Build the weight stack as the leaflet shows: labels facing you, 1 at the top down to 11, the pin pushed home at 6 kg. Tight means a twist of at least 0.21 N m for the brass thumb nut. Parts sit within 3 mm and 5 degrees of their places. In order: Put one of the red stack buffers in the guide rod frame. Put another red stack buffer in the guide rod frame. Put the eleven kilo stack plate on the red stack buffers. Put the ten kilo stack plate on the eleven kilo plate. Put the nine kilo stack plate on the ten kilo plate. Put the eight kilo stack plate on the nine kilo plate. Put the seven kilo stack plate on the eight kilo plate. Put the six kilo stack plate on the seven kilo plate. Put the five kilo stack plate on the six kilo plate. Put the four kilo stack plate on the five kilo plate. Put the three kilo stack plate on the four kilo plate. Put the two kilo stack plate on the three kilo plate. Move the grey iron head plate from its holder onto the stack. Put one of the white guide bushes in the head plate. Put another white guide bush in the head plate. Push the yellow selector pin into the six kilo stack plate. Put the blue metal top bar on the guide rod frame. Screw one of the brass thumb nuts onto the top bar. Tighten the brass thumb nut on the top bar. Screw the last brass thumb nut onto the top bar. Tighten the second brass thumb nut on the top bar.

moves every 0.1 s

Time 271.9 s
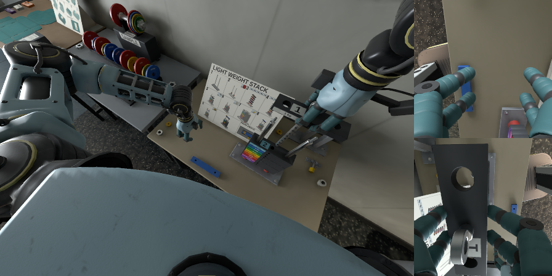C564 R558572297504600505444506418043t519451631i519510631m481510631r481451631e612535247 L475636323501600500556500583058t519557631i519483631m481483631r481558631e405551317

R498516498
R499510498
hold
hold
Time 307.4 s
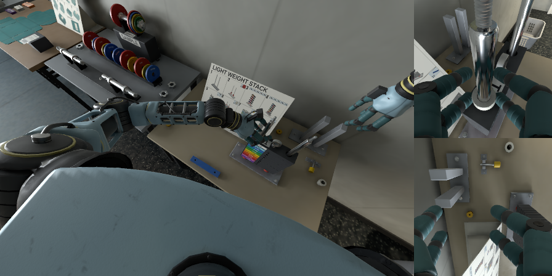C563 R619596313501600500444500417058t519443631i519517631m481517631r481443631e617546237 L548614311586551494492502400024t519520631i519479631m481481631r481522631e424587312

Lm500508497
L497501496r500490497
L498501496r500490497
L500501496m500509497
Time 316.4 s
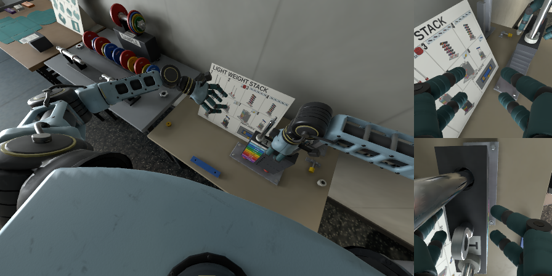C563 R558622297504600506443507418058t519443631i519517631m481517631r481442631e614556246 L510610345585551492491500400042t519529631i519471631m481471631r481529631e400572307

hold
hold
hold
Rt500504500i500495500m500496500r500505500
hold
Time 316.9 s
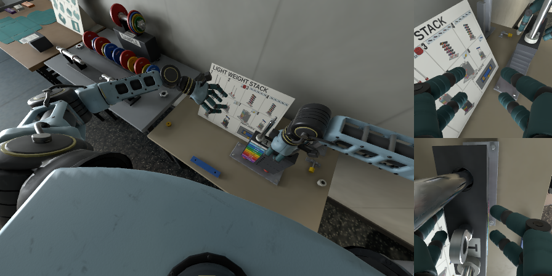C563 R558623297504600506443507418054t519445631i519515631m481515631r481444631e614556246 L510610345585551492491500400042t519529631i519471631m481471631r481529631e400572307

Rt500504500m500496500
Rt500504500i500495500m500496500r500504500
Rt500504500i500495500m500496500r500505500
Rt500499500i500498500m500496500
Rt500506501i500491496m500492497r500509501
Rt500521500i500474485m500475486r500531499
Rt500535497i500462471m500463472r500550491
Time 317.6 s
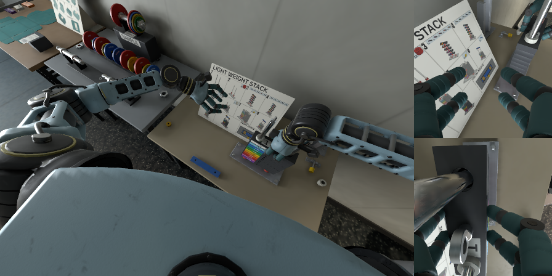C563 R558623297504600506443507418044t519450631i519510631m481510631r481450631e614556245 L510610345585551492491500400042t519529631i519471631m481471631r481529631e399572307

Rt500538495i500459467m500460467r500556487
hold
Rt500536495r500554487 L500499499
Ri500459466
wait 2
R499497499
R499495499500499500500
R500494499500499501500
R500493499500499502500
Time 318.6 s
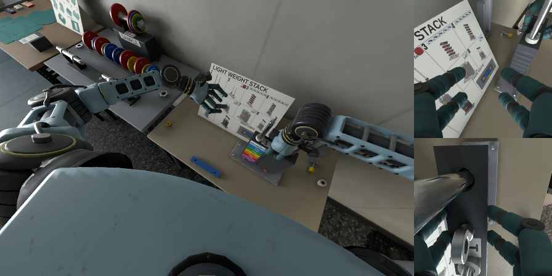C563 R558622297503600505444506418043t519451631i519510631m481510631r481451631e613556245 L510610345585551492491500400042t519529631i519471631m481471631r481529631e399572307

R501494499500498501500
R500494499500497500500
Re500494502
hold
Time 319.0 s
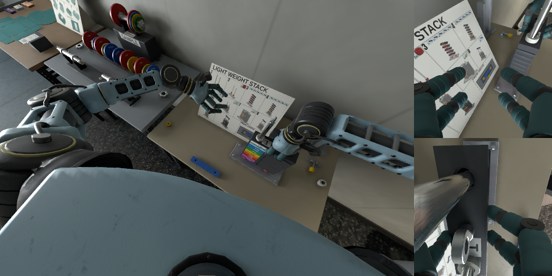C563 R558622297502600505446505416043t519451631i519510631m481510631r481451631e614555245 L510610345585551492491500400042t519529631i519471631m481471631r481529631e399572307

R499496498501501500500
R499496498501503500500
hold
R499496499500503500500
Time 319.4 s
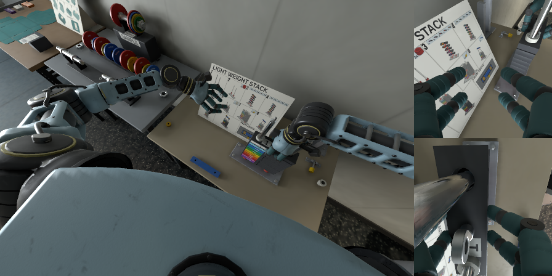C564 R558622297502600505444505417043t519451631i519510631m481510631r481451631e614555245 L510610345585551492491500400042t519529631i519471631m481471631r481529631e399572307

R499496499500503500500
hold
R499496499501500500500
R499496498501498500500
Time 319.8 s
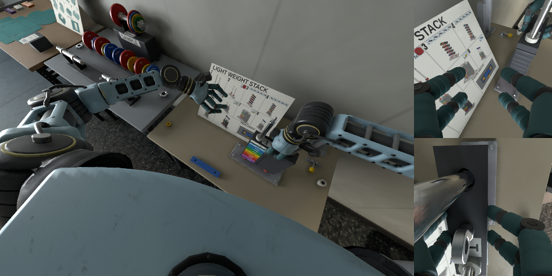C563 R558622297502600505442505418043t519451631i519510631m481510631r481451632e614555245 L510610345585551492491500400042t519529631i519471631m481471631r481529631e399572307

R500499498
R500501498500498500500
R499501499
R499500499i500460467r500553487
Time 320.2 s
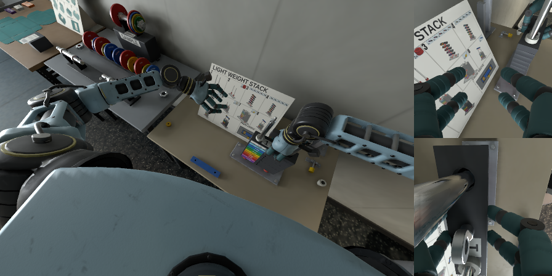C563 R558623297502600505444505417043t519451631i519510631m481510631r481451631e614555245 L510610345585551492491500400042t519529631i519471631m481471631r481529631e399572307

hold
hold
Rt500491500i500492495m500493495r500497501
Rt500485499i500508499m500508499r500492500
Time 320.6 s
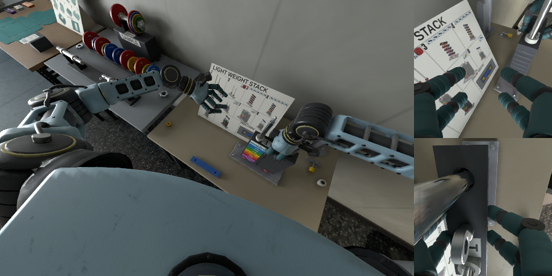C563 R558623297502600505444506417046t519448631i519510630m481510630r481448632e614555245 L510610345585551492491500400042t519529631i519471631m481471631r481529631e400572307

Rt500484498i500507498m500507498r500492499
Rt500485497i500508499m500508499r500491499
Rt500499500i500506501m500506501r500495500
Rt500506501i500502502m500502502r500499500
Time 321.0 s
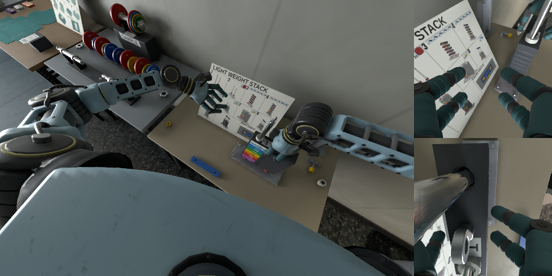C563 R558623297502600505444505417068t519435630i519518629m481518629r481440631e614555245 L510610345585551492491500400042t519529631i519471631m481471631r481529631e400572307

Rt500509502i500500502m500500502r500502500
Ri500498501m500498501
hold
hold
Rt500501500
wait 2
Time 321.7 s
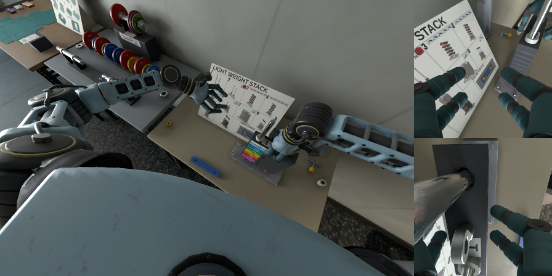C563 R558623297502600505444505417058t519443631i519517631m481517631r481442631e614555245 L510610345585551492491500400042t519529631i519471631m481471631r481529631e400572307

R500490498t500511500i500514500m500514500r500512500
R499479497t500512500
R499469497t500511500m500513500r500512500
R498464497t500497500r500511500
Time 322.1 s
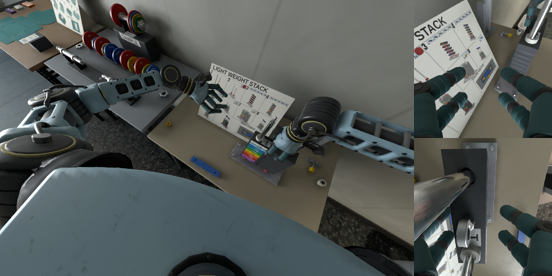C563 R558616297502600505444505417059t519454631i519529631m481529631r481454631e614553245 L510610345585551492491500400042t519529631i519471631m481471631r481529631e400572307

R498460497500502500500r500512500
R499457497499505499500r500512500
R501452500498510498500t499500500m500499500r500502500
R503448503497516497500t500515500i500481495m500480495r500516498
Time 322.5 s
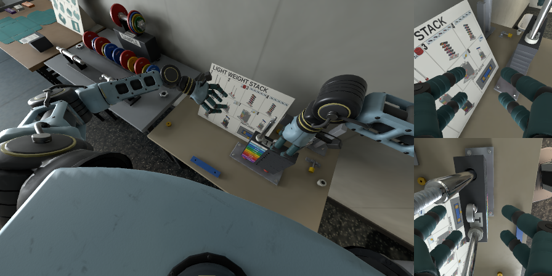C563 R558601297504600504439505421066t518448631i519530631m481530631r481464631e615548245 L510610345585551492491500400042t519529631i519471631m481471631r481529631e400572307

R505453506497520496500t500504500i500501500m500500501r500505500
R507462509496522495500t500510500m500503501e493480514
R510473510495523495500t500511500i500509502
R512481511495523496500t500511499
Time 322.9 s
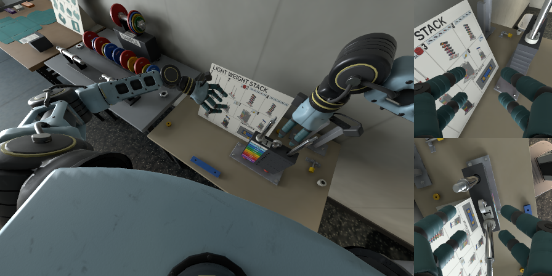C563 R560589300509600498421505438051t519463632i519530631m481529631r481469631e612542249 L510610345585551492491500400042t519529631i519471631m481471631r481529631e400572307

R513488512495523496500t500504500i500498500m500498500r500503500
R514494512495523497500t500512497i500478493m500478493r500523493
R515498511495523497500t500503500i500501500m500501500r500499500
R515501510495523497500e494496509
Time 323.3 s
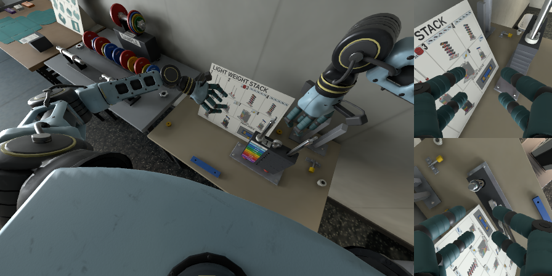C563 R565587304510599489408505461034t519471630i519521629m481521629r481479629e610540252 L510610345585551492491500400042t519529631i519471631m481471631r481529631e400572307

R515504510495523497500e494491508
R515505509495522497500e496492505
R514506508496519498500
R511505505497514499500r500499500
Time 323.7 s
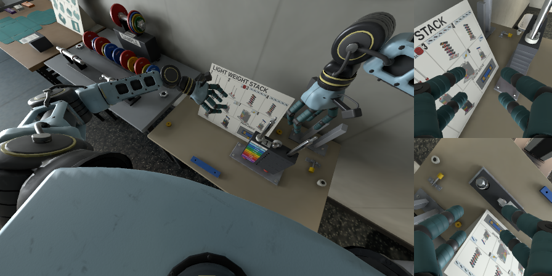C563 R570589307509598481402506484046t519469631i519530631m481530631r481469631e609538254 L510610345585551492491500400042t519529631i519471631m481471631r481529631e400572307

R507504503498509499500
hold
R501500499
hold
hold
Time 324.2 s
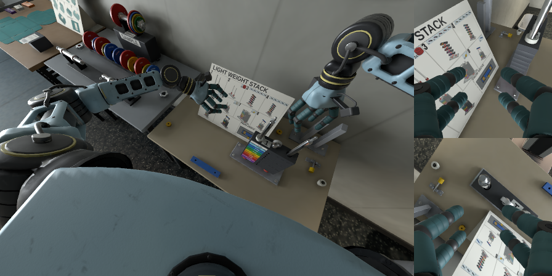C563 R571590307509597479401507489046t519469631i519531631m481530631r481469631e609539255 L510610345585551492491500400042t519529631i519471631m481471631r481529631e400572307

hold
R500499499
R500495499e500495501 L500495499e501495501
R500487499e500487501 L500487499e501487501
R500477499e500478501 L500477499e501478501
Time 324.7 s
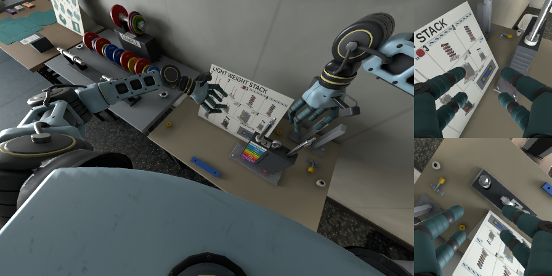C563 R571590307509597479401507489046t519469631i519531631m481530631r481469631e609539255 L510610345585551492491500400042t519529631i519471631m481471631r481529631e399573307

R500469498e499472501 L500469498e501473501
R500466498e499470501 L500465498e500471501
R500468498e499472501 L500468498e500472501
R500472499e499474501 L500472499e501474501
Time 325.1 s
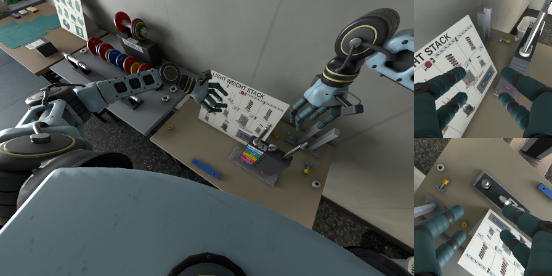C563 R571588307509597479401507489046t519469631i519531631m481530631r481469631e609539255 L510608345585551492491500400042t519529631i519471631m481471631r481529631e399572307

R500479499e500477501 L500479499e502477500
Re500484501 Le502484500
hold
hold
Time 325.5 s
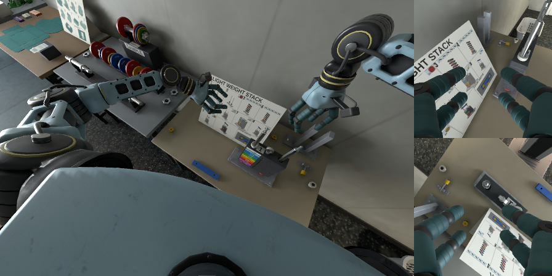C563 R571590307509597479401507489046t519469631i519531631m481530631r481469631e609539255 L510610345585551492491500400042t519529631i519471631m481471631r481529631e400572307

L500499499
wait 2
R506504502498508500500
R513510506496518500500
R524521510492532501500
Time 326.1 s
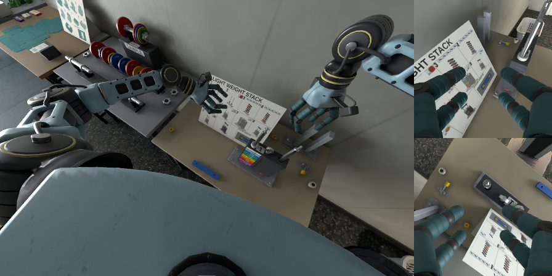C563 R573591308507597476400506497046t519469631i519531631m481530631r481469631e609539256 L510610345585551492491500400042t519529631i519471631m481471631r481529631e400572307

R533530511490543502500
R540538510488550504500
R543543506488553505500
R544547501490555506500
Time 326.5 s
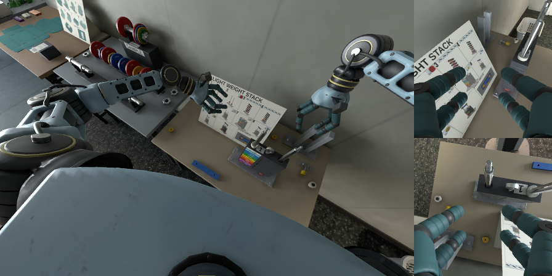C563 R584602312487593465411505546046t519469631i519531631m481531631r481469631e608545256 L510610345585551492491500400042t519529631i519471631m481471631r481529631e399572307

R544549497491555507500
R543551492493555509500
R543552488495555510500
R542553484497555511500
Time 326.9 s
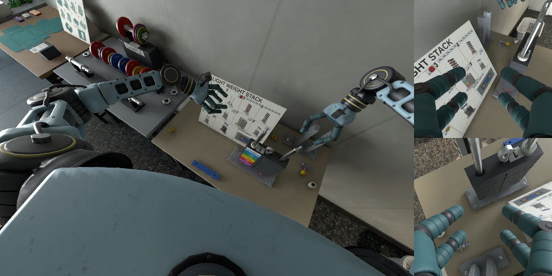C563 R597619311458587473455506589046t519469631i519531631m481531631r481469631e611554251 L510610345585551492491500400042t519529631i519471631m481471631r481529631e399572307

R542553480499555511500
R541553476501555511500
R539552473503556511500
R537551470504556510500
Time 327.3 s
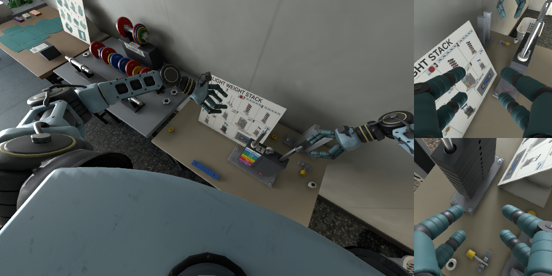C563 R610636305439579506515505599046t519469631i519531631m481531631r481469631e615563236 L510610345585551492491500400042t519529631i519471631m481471631r481529631e399572307

R534549468506556509500 L499499499
R532547466507556508500
R530545464509555507500
R527540465509553505500
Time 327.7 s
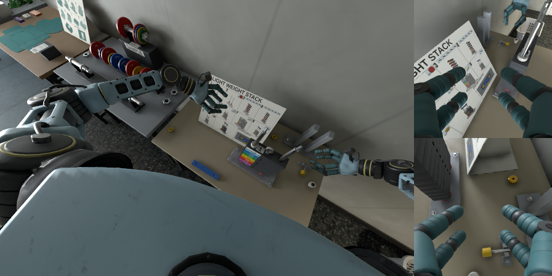C563 R621652296448571548570503571046t519469631i519531631m481531631r481469631e617566218 L510610345585551492491500400042t519529631i519471631m481471631r481529631e399572307

R524536466508549503500
R519530470507543501500
R515526474506538500500
R511522477506533500500
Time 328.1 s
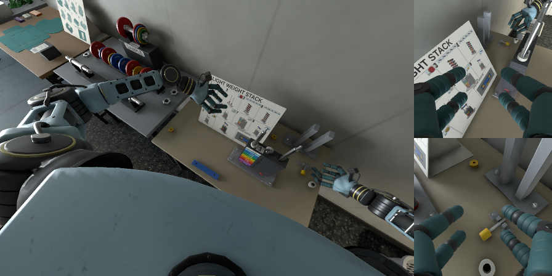C563 R629663287478564573596502527046t519469631i519531631m481531631r481469631e616567206 L510610346585551492491500400042t519529631i519471631m481471631r481529631e399572307

R508519480506530500500
R506516483505528499500e491512483
R504514485505528499500
R503513487505527498500
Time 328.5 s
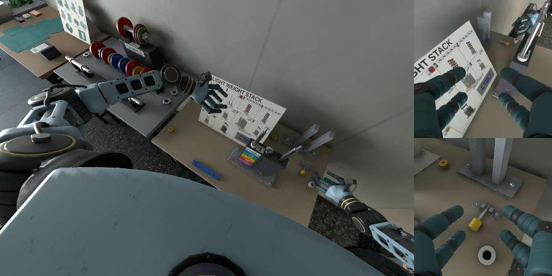C563 R633669281504559580600501495046t519469631i519531631m481531631r481469631e613571200 L510610346585551492491500400042t519529631i519471631m481471631r481529631e399572307

R502512488505528498500
R502511489506529498500
R502509490506530497500e479526484
R500508492505528497500
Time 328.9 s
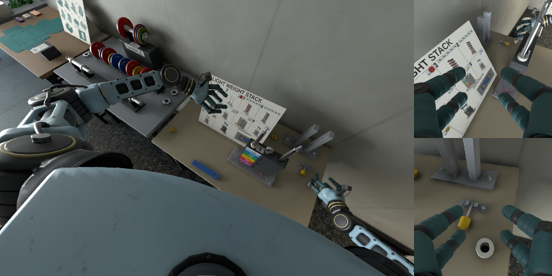C563 R635673278530554578593501463046t519469631i519531631m481531631r481469631e607579194 L510610346585551492491500400042t519529631i519471631m481471631r481529631e400572307

R499506495504525497500
R498503498502517498500
hold
hold
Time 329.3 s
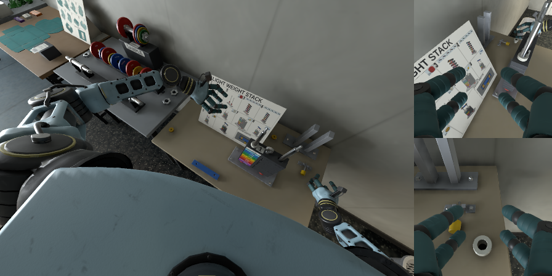C563 R635674276549551571583500444046t519469631i519531631m481531631r481469631e603584192 L510610346585551492491500400042t519529631i519471631m481471631r481529631e400572307

hold
hold
hold
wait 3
R498499500
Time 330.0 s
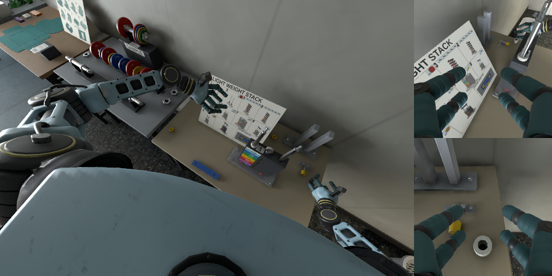C563 R635674276549551571582500443046t519469631i519531631m481531631r481469631e603585192 L510610346585551492491500400042t519529631i519471631m481471631r481529631e400572307

hold
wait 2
R500500499
hold
Re491507493
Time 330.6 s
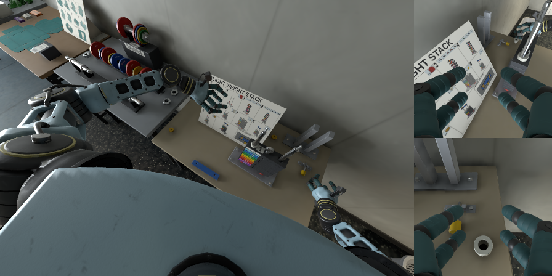C563 R635674277549551571582500443046t519469631i519531631m481531631r481469631e603585192 L510610346585551492491500400042t519529631i519471631m481471631r481529631e400572307

R499499500e482514487
Re472520482
Re466523482
Re461525484
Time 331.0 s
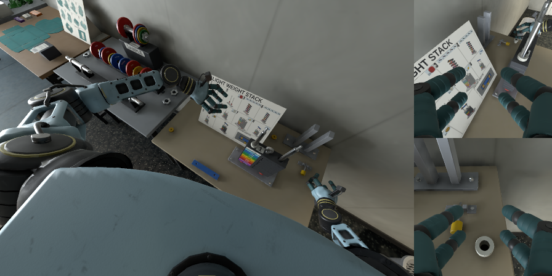C563 R635674277549551571582500443046t519469631i519531631m481531631r481469631e595590188 L510610346585551492491500400042t519529631i519471631m481471631r481529631e400572308

Re458526487
Re458526492
R500499498
R500499498
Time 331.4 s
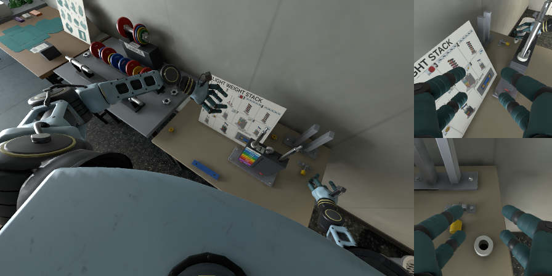C563 R635674277549551571582500443046t519469631i519531631m481531631r481469631e583597184 L510610346585551492491500400042t519529631i519471631m481471631r481529631e400572308

hold
hold
hold
R500503500501500499500
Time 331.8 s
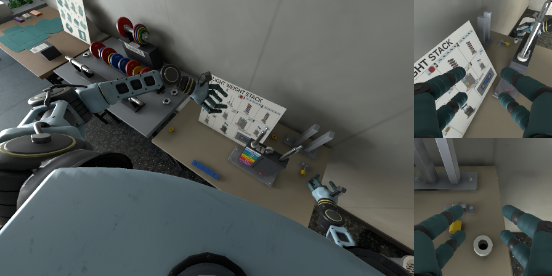C563 R635674276549551571582500443046t519469631i519531631m481531631r481469631e581598184 L510610346585551492491500400042t519529631i519471631m481471631r481529631e400572308

R500506500e492508505
R500511499e492509508
R499514499e497507509
R499517499e502505511
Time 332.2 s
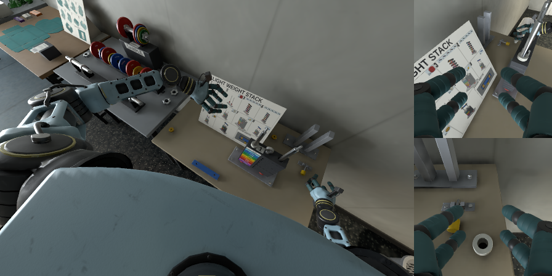C563 R635678277549550571582499443046t519469631i519531631m481531631r481469631e579601186 L510610346585551492491500400042t519529631i519471631m481471631r481529631e400572307

R499518500
R499519499
R500517499
R500512499
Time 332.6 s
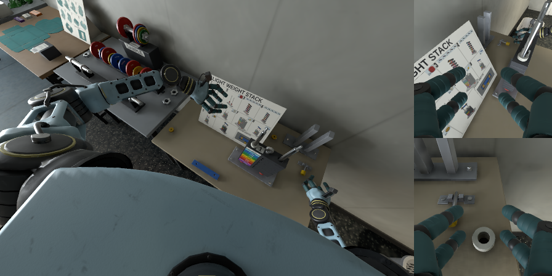C563 R635684277549549571582500443046t519469631i519531631m481531631r481469631e582601190 L510610346585551492491500400042t519529631i519471631m481471631r481529631e400572307

hold
hold
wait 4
R500500498
hold
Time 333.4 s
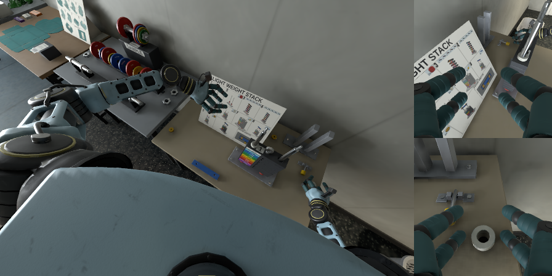C563 R635685277549550571582500443046t519469631i519531631m481531631r481469631e583602191 L510610346585551492491500400042t519529631i519471631m481471631r481529631e400572307

hold
hold
hold
Rt500511500i500490500m500495500r500511500
R499499500501500500500
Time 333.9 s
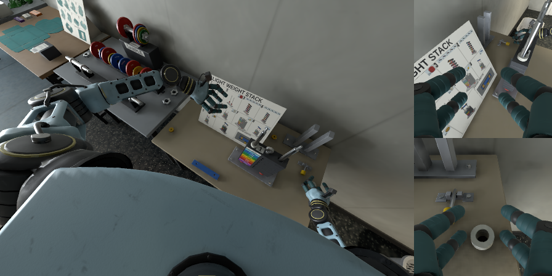C563 R635685276549550571582500443038t519474631i519527631m481529631r481473631e583601191 L510610346585551492491500400042t519529631i519471631m481471631r481529631e400572307

Rt500505500i500495500m500495500r500505500
Rt500503500i500495500m500494500r500504500
R500500499m500494500
Rt500504499i500495499m500495499r500505499
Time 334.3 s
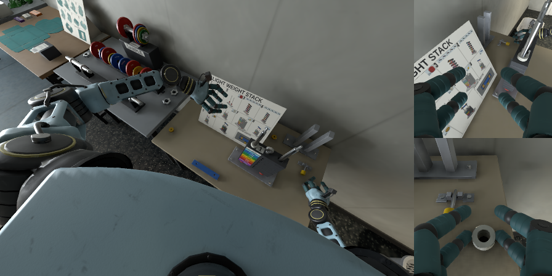C563 R635685276549549572582500443027t519479631i519521631m481523631r481478631e583601191 L510610346585551492491500400042t519529631i519471631m481471631r481529631e400572307

Rt500510497i500486496m500487496r500515496
Rt500501500i500500501m500498500r500501500
Rt500498501i500503501m500498500
hold
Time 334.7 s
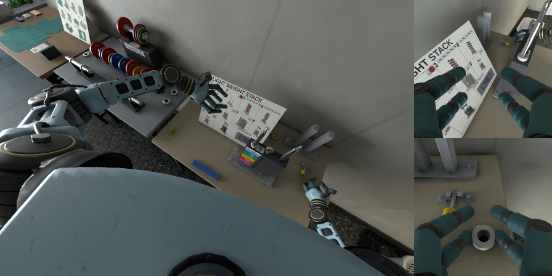C563 R635685276549549572582500443021t519481631i519518631m481522631r481479631e584601191 L510610346585551492491500400042t519529631i519471631m481471631r481529631e400572307

Rm500497500
hold
Rm500497499
Rm500497499r500502499
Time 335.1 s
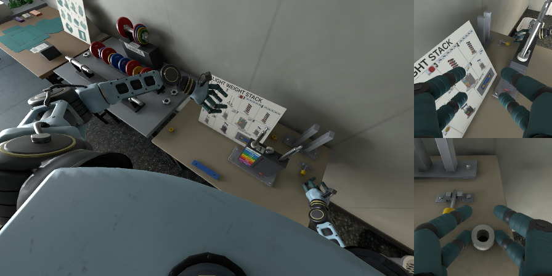C563 R635685276549549572582500443025t519480631i519521631m481521631r481478632e584601191 L510610346585551492491500400042t519529631i519471631m481471631r481529631e400572307

hold
R499499500m500497499r500503499e507496501
Re517491504
Re525487507
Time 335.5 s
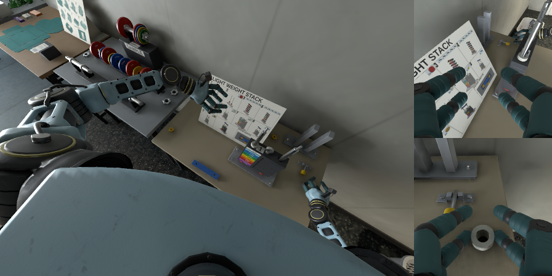C563 R635685277549549572582500443025t519480631i519521631m481521631r481478631e585600192 L510610346585551492491500400042t519529631i519471631m481471631r481529631e400572308

Rr500504499e528485510
Re528484512
Re527484514
Rm500497499r500505499e525485515
